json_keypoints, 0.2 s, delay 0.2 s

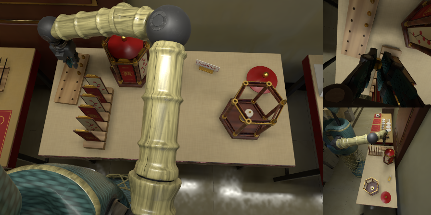R 644 247 272, 2 0 -100, 6 -100 0, 13. Base. Camera 156 -255 1252, 33 8 -94, 19 -98 -1
{"arm": {"points": [641.6, 246.8, 391.9, 643.0, 263.5, 271.9, 645.1, 230.7, 271.9]}, "base": [0.0, 0.0, 0.000]}

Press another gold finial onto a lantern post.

{"arm": {"points": [635.9, 134.1, 412.7, 636.6, 143.8, 292.7, 637.9, 123.7, 292.7]}}
